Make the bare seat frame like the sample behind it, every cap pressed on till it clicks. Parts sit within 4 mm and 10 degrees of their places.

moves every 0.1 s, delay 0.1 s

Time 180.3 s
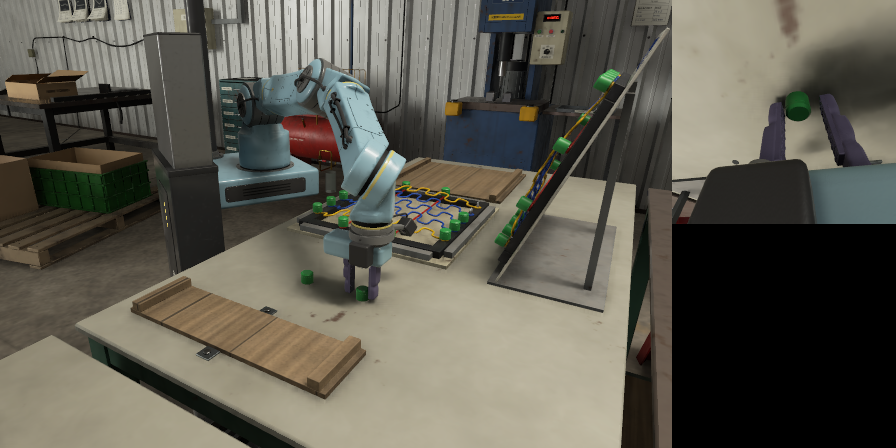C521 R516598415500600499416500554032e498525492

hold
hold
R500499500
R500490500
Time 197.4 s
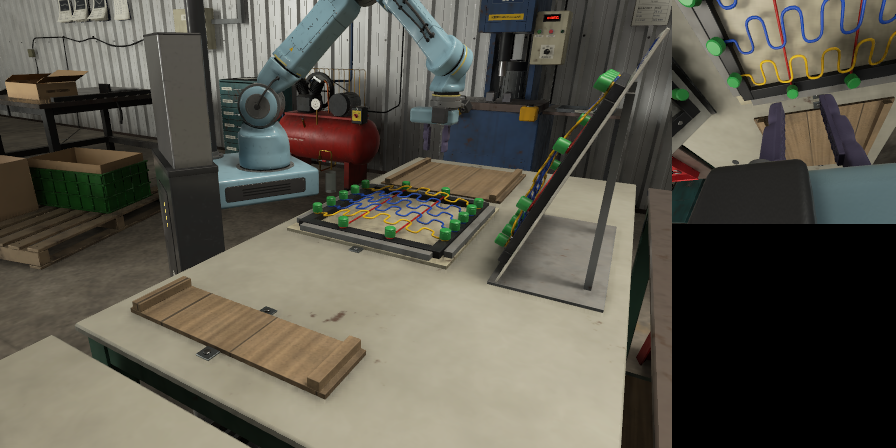C521 R566562521500600500415500553032e520466572

hold
hold
hold
hold
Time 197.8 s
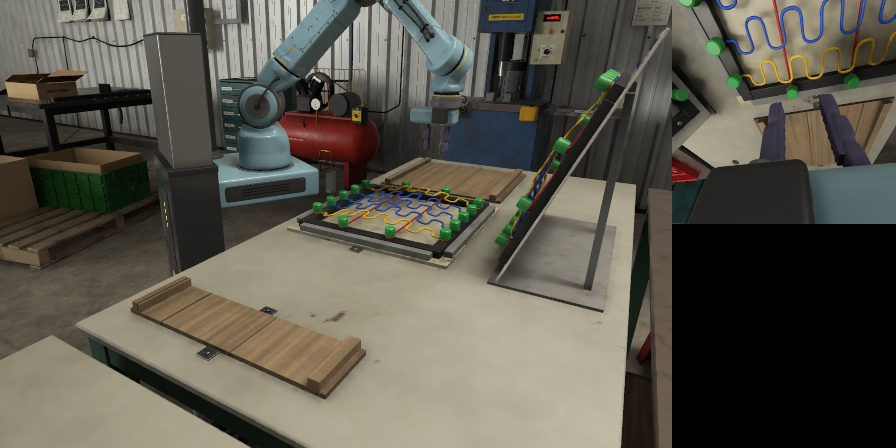C521 R566562521500600500415500553032e520466572

hold
hold
hold
hold
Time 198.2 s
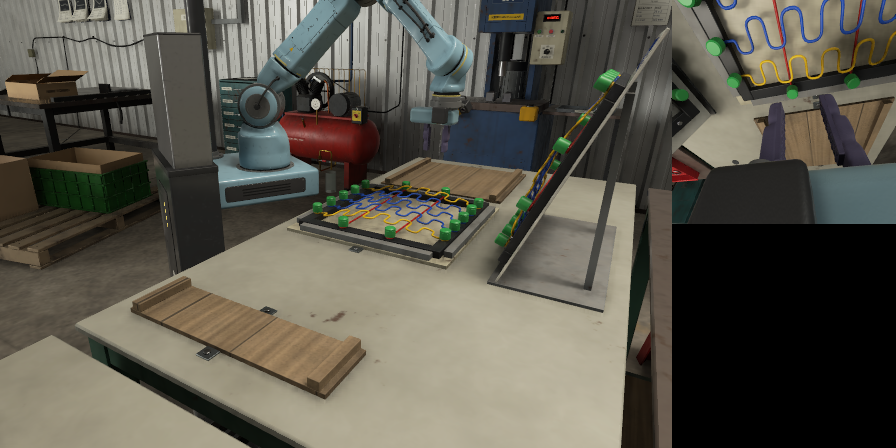C521 R566562521500600500415500553032e520466572

done
